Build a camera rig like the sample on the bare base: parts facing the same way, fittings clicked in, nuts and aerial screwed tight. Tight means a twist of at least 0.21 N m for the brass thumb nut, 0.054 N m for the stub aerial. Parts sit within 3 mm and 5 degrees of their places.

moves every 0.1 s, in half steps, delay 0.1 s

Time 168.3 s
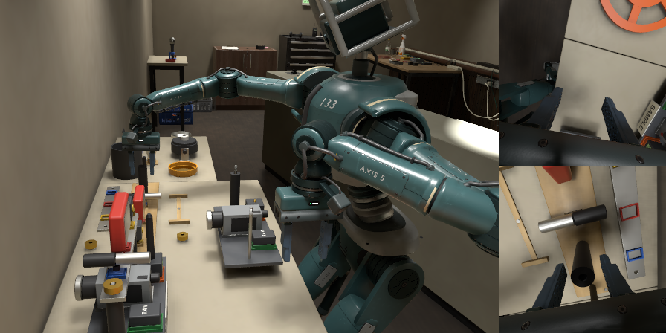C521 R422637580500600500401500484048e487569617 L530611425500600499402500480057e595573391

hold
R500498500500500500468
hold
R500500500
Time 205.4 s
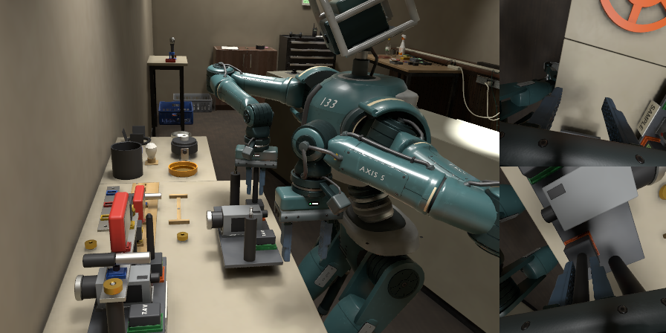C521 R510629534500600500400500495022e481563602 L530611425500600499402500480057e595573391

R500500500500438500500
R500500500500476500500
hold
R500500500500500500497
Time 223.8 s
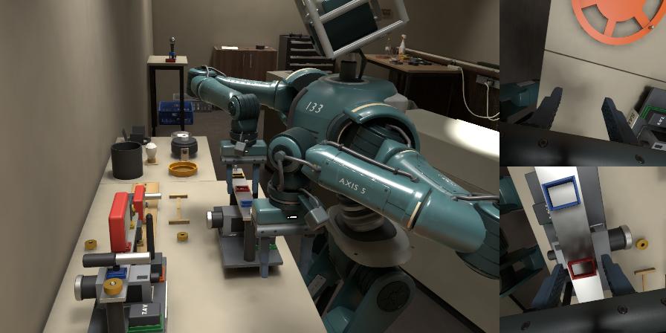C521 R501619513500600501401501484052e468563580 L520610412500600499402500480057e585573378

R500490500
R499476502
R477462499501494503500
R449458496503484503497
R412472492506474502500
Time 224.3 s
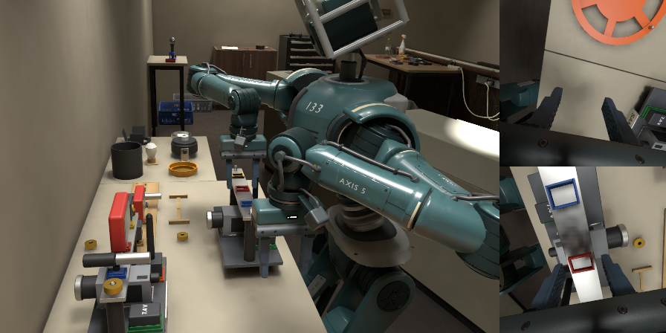C521 R499614513500600501402500482052e469560581 L520611412500600499402500480057e585573378

R383492491510468503500
R366510492511464506500
R362518491511462506500
R363526489508462507500e495506482
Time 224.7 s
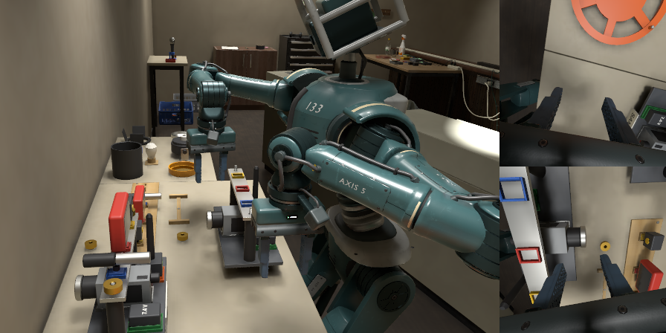C521 R477611511497600507408500461049e469560582 L520611412500600499402500480057e585573378

R365534489508462509500
R364540491510462509500
R366546490510462509500
R370554491507462511500
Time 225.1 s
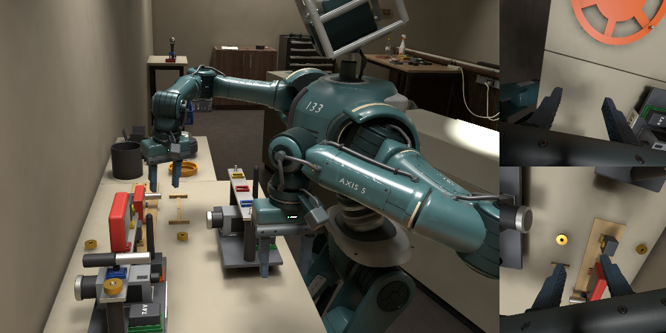C521 R449618509491599512422500438049e468563576 L520610412500600499402500480057e585572378

R372562492506460513500
R379572492506460513500
R385580492506462513500
R396592491505462512500
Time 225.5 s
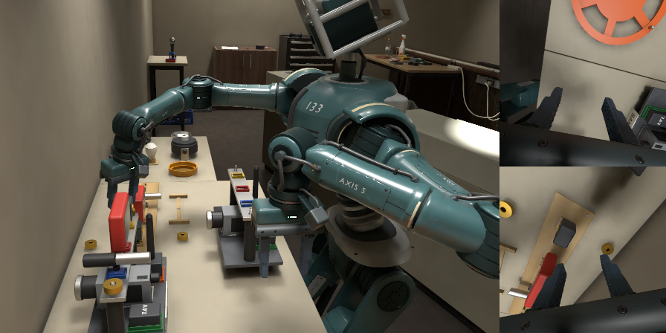C521 R422630507481597513442500419049e467569567 L520610412500600499402500480057e585572378

R410598492505464512500
R439582493503474509500
R468554494502486507500
R489526494
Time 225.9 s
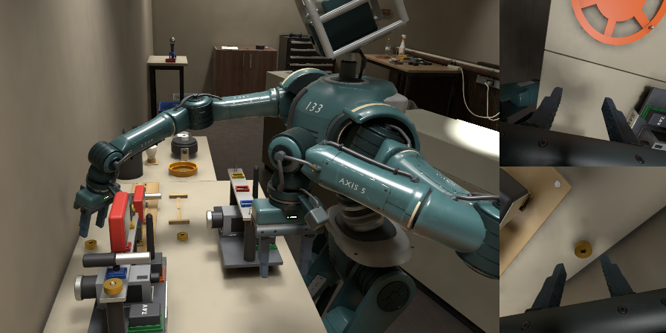C521 R404650506472595511463500407049e468580554 L520611412500600499402500480057e585572378

R499510497499498502500
hold
R500502500
hold
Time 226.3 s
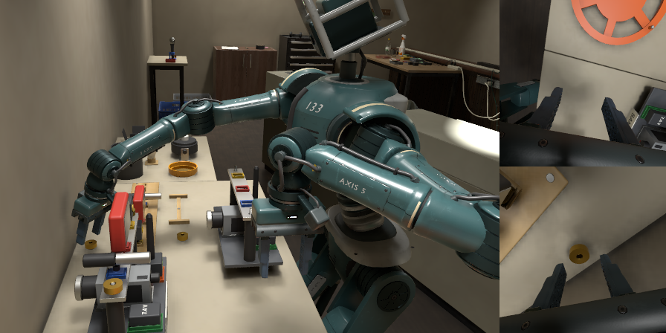C521 R403652506471595510465500406049e469581554 L520611412500600499402500480057e585572378

hold
R502512501
R503524503
R503530503
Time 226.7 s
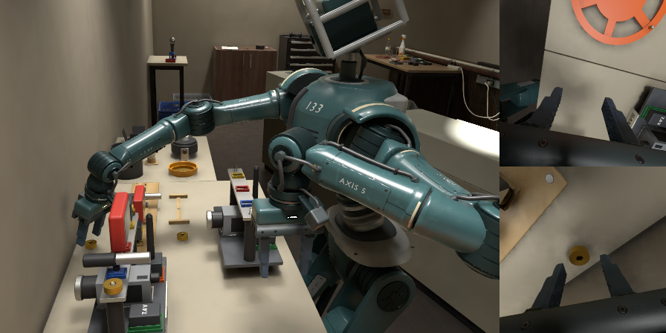C521 R403654506471595510465499406049e469583553 L520611412500600500402500480057e585572378

R501526503
R500516500
hold
hold
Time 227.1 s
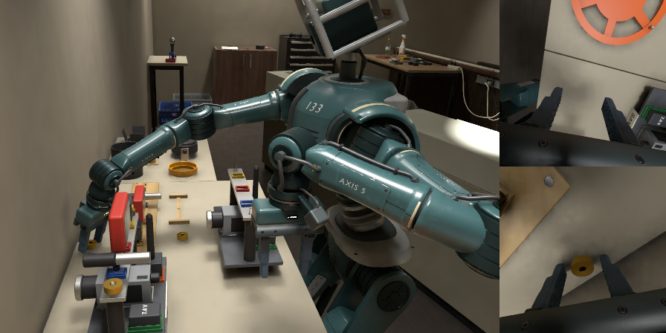C521 R403658506471595510465499406049e469584553 L520611412500600499402500480057e585572378

R500500500500500500469
hold
hold
hold
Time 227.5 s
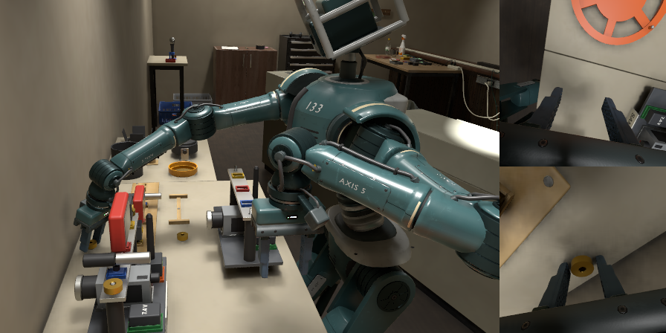C521 R403658506471595510465499406030e469584553 L520611412500600499402500480057e585572378

hold
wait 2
R500496500
R500492500
R500488500
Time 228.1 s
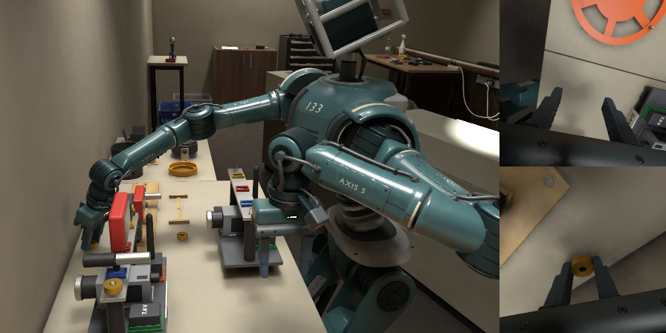C521 R403657506471595510465499406029e469584553 L520611412500600500402500480057e585572378

R500488500
R500490500
hold
hold
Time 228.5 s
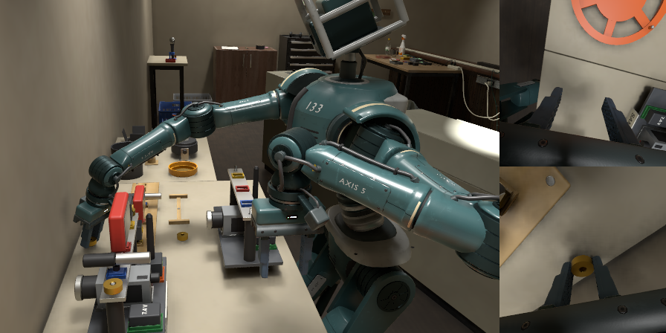C521 R403655506471595510465499406029e469583553 L520611412500600500402500480057e585572378

hold
B498500500
B490500500
B483501500
B482501500
